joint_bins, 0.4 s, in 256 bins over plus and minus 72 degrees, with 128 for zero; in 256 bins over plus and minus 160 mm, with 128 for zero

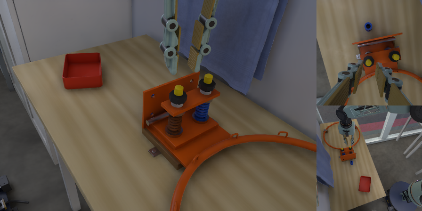R joints -46 49 73 0 59 66, 689 673 232, 0 -1 -100, 35 94 -1, 33. Torso joints 160. Camera 1007 358 465, -61 50 -62, 60 80 5

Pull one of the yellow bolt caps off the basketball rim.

128 129 130 128 125 128 48 128
